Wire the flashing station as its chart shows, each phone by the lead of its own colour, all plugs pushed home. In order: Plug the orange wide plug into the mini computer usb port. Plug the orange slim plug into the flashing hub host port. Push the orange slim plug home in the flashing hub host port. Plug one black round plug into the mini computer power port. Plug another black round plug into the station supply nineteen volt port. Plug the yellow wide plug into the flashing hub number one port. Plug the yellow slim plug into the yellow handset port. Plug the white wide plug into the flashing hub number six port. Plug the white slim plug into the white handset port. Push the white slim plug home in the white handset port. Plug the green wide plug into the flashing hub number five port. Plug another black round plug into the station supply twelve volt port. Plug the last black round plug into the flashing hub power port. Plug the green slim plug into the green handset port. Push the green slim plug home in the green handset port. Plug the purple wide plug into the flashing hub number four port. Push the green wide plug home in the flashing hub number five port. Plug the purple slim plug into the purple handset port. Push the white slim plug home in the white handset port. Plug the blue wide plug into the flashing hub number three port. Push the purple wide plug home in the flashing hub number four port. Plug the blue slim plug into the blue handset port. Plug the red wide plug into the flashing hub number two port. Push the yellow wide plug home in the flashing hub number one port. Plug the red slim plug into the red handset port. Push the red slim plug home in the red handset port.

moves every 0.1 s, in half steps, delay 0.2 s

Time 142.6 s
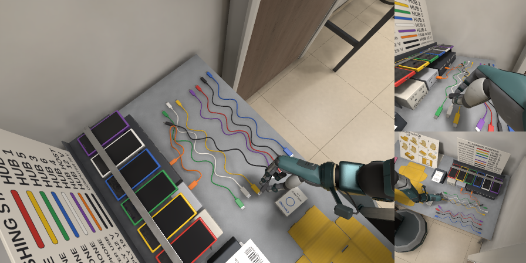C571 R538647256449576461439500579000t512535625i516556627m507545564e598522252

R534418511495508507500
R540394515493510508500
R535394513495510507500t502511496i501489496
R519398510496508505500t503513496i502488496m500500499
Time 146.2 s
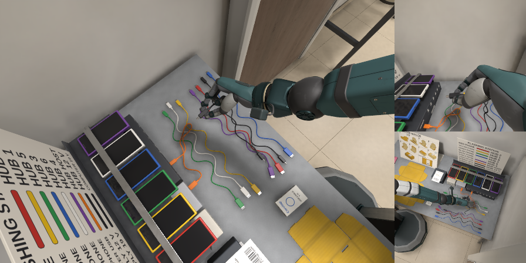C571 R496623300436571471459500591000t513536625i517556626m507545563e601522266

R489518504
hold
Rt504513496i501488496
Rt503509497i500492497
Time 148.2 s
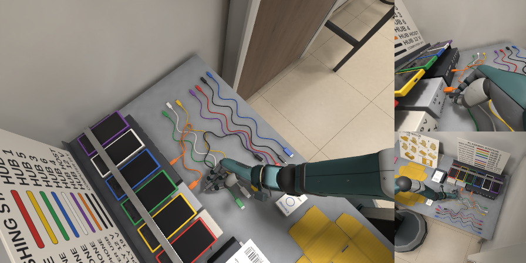C571 R501666256433557453450511586000t513535625i517556626m507545565e588554251

R485516485500498500500
R491510491
hold
R500498500500500500500
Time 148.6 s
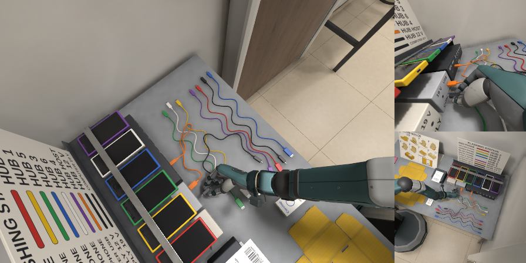C571 R498670253433557452448511585000t513535625i517556626m507545565e587560249

hold
R500500500
hold
hold
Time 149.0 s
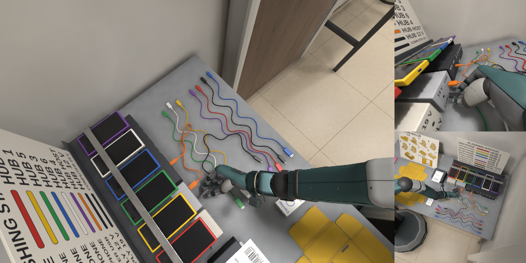C571 R498670253433557452448511585000t513535625i517556626m507545565e587560249

hold
R495500498507496501500
R491502496512492500500
R490502494512492500500
R493502492
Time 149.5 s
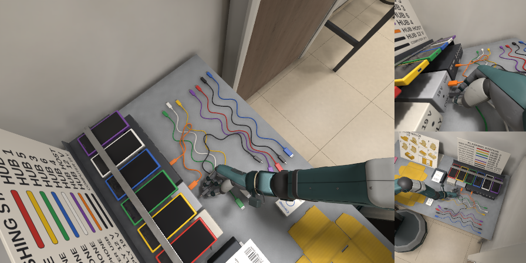C571 R498670253434557452447510585000t513535625i517556626m507545565e587561249

R494500494503498501500
R495500496
hold
R499500498500500500500
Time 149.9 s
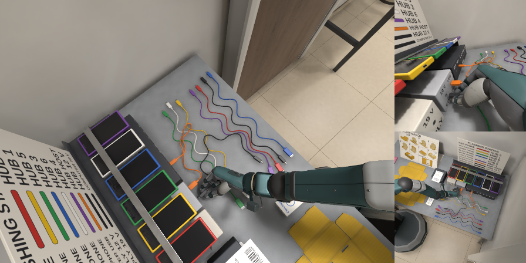C571 R496671252435560453444505583000t513535625i517556626m507545565e587562248

Rt502510497i501490497
Rt502512496i501488496m500500499
Rt502513496i502487496
Rt502509497i502490497
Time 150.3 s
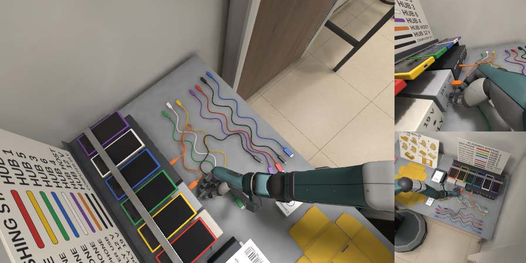C571 R496671251435560453444505583000t513536625i516557626m507545565e587562248

hold
Rt502510497i501488496
Rt502509498i501490497
hold
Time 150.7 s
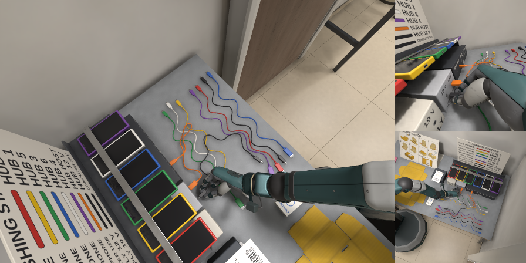C571 R496671251435560453444505583000t513536625i517557627m507545564e587562248

Rm500500501
Rt502511497i502489496
Rt502514495i502485494m499500500
Rt502516495i502483494m500500499
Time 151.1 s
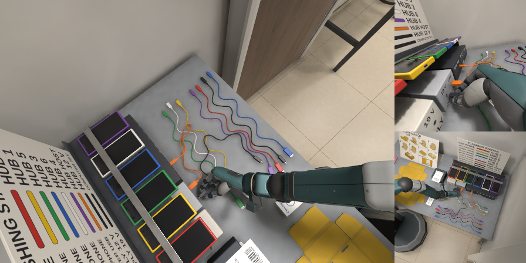C571 R496671251435560453444505583000t513536625i516557627m507545564e587562248

R499498498t502515495i502485495
Rt502511497i502490497m500500499
R498496496i502488496
R497498495500498500500t502513496i502486495
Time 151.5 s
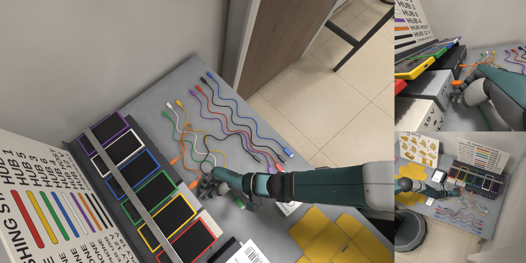C571 R496671251435560452444505583000t513536625i516556626m507545564e587562248

R496498493t503515495i503485494
R496500493t503516495i503483494
Rt503518494i503482493
R496500493t504519493i503480492
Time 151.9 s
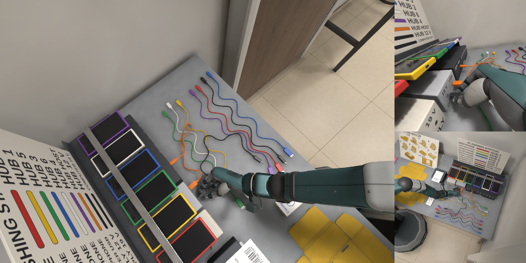C571 R495670251436560452444505582000t513536625i516556626m506545563e587562248

hold
hold
Rt504517494
hold
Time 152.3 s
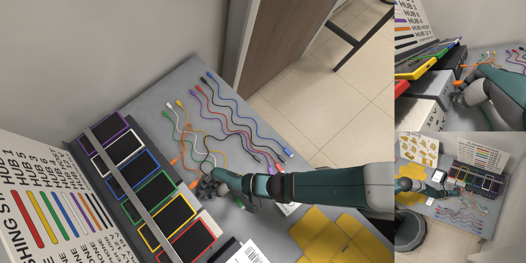C571 R495670251436560452443505582000t512538624i517557627m506545563e587562248

hold
hold
Rt506525490i503471487
Rt507530486i504466482
R497502490t507531486
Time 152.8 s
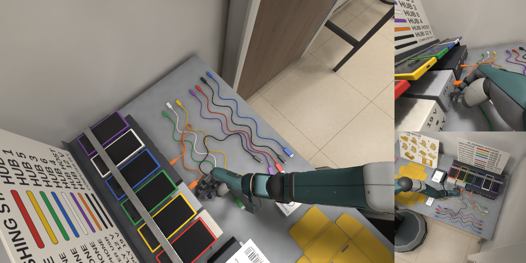C571 R495670251436560452443505582000t512538624i519557627m506545563e587562248

R497502490500498500500
R496502489
R493502488
R492502486500498500500
